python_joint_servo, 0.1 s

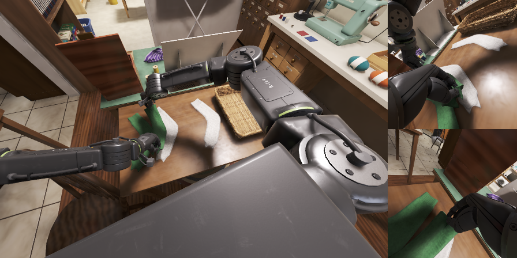R joints 83 23 -105 84 55 -44 63, 594 -7 98, -4 10 -99, 94 33 0, 0, tips 14 38 101, 18 49 105, 3 45 104, -10 43 102, -23 45 92. L joints 85 38 -117 133 27 -54 83, 367 23 97, -6 -9 -99, -80 60 -1, 0, tips 15 -37 102, 18 -49 106, 4 -47 105, -10 -42 102, -23 -43 92. Torso joints 713. Base. Head -25 59. Camera 115 -28 607, 46 -21 -86, -42 -91 0
right.servo_j([1.449, 0.393, -1.838, 1.468, 0.951, -0.767, 1.101])
right.gripper.move(0.000)
right.move_thumb(0.014, 0.038, 0.101)
right.move_index(0.018, 0.049, 0.105)
right.move_middle(0.003, 0.045, 0.104)
right.move_ring(-0.010, 0.043, 0.102)
right.move_little(-0.023, 0.045, 0.092)
left.servo_j([1.477, 0.669, -2.040, 2.320, 0.468, -0.942, 1.450])
left.gripper.move(0.000)
left.move_thumb(0.015, -0.037, 0.102)
left.move_index(0.018, -0.049, 0.106)
left.move_middle(0.004, -0.047, 0.105)
left.move_ring(-0.010, -0.042, 0.102)
left.move_little(-0.023, -0.043, 0.092)
torso.move(0.713)
base.move(0.000, 0.000, 0.000)
head.move(-0.434, 1.037)

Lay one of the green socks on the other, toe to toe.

right.servo_j([1.399, 0.235, -1.832, 1.320, 0.900, -0.788, 1.135])
right.move_thumb(0.015, 0.052, 0.094)
right.move_index(0.017, 0.037, 0.100)
right.move_middle(0.003, 0.042, 0.102)
right.move_ring(-0.010, 0.044, 0.102)
left.servo_j([1.468, 0.807, -2.101, 2.315, 0.416, -0.854, 1.363])
left.move_thumb(0.016, -0.053, 0.094)
left.move_index(0.017, -0.034, 0.100)
left.move_middle(0.004, -0.041, 0.102)
left.move_ring(-0.010, -0.043, 0.102)
head.move(-0.433, 1.037)
